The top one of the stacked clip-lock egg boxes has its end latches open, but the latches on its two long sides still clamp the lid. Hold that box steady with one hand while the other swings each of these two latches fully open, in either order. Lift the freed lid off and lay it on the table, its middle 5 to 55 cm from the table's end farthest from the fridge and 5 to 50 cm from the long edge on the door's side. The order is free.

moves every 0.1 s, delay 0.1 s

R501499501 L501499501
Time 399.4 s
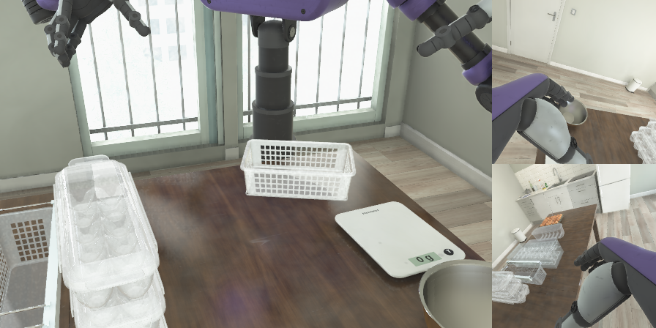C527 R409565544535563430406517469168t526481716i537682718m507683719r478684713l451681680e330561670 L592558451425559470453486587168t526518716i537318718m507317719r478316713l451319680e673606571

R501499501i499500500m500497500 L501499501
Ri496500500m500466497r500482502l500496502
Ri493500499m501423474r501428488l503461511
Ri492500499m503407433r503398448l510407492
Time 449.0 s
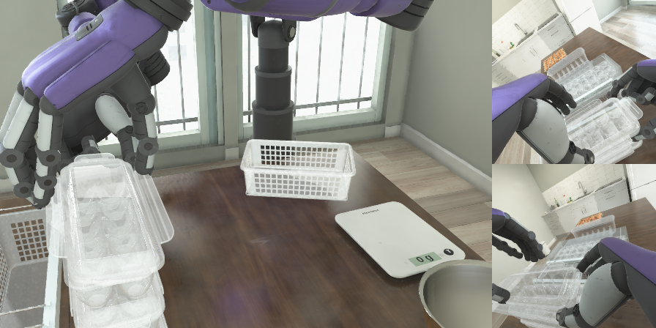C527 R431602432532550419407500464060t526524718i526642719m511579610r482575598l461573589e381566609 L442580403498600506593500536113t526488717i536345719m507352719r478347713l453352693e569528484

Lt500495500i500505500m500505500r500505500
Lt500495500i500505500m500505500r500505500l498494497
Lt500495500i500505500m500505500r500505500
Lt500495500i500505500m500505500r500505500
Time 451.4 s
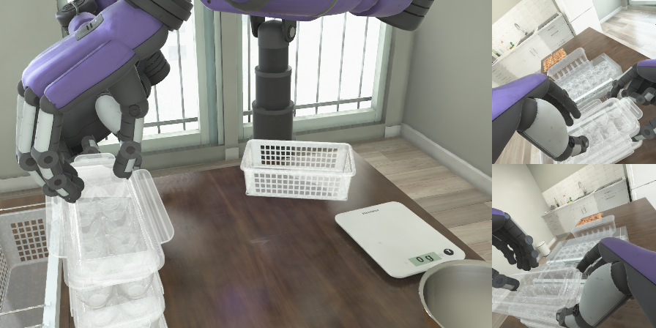C527 R431602432532550419407500464060t526524718i526642719m511579610r482575598l461573589e382566609 L442580403498600506593500536043t527457718i537384720m507390719r478386713l451382691e569528484

Lt500495500i500506500m500505500r500505500l501505500
Lt499495500i500506500m500505500r500505500l500505500
Lt499495500i500506500m500505500r500505500l500504500
Lt500495500i500506500m500506500r500505500l500504500
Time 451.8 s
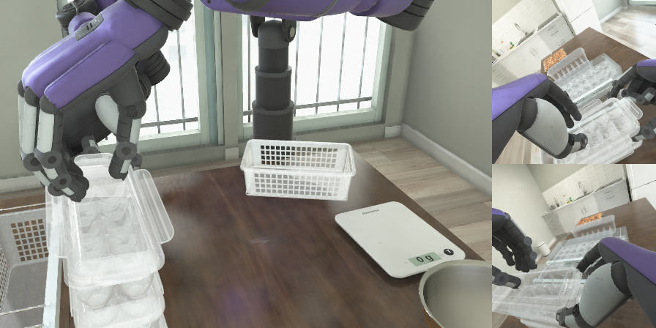C527 R431602432532550419407500464060t526524718i526642719m511579610r482575598l461573589e382566609 L442580403498600506593500536030t526450718i537392720m507397719r479392713l452389691e569528484

Lt500495500i500506500m500506500r500505500l500505500
Lt500495500i500506500m500506500r500505500
Lt500495500i500506500m500506500r500505500l500505500
Lt500495500i500506500m500505500r500505500l500505500
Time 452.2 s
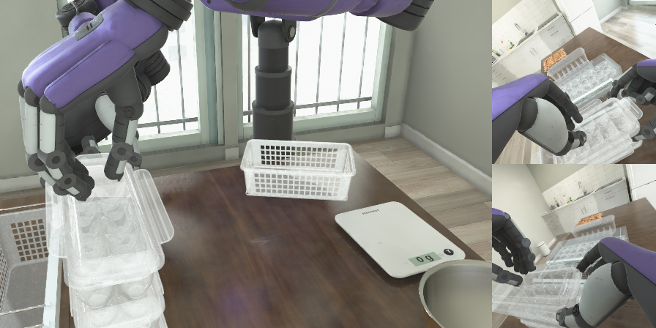C527 R431602432532550419407500464060t526524718i526642719m511579610r482575598l461573589e382566609 L442580403498600506593500536016t526444718i537399720m507404720r479399713l452394691e569528484

Lt500495500i500506500r500505500l500505500
Lt500495500i500506500r500505500l500505500
Lt500495500i500505500r500505500l500505500
Lt500495500i500501500m500496500r500499500l500502500
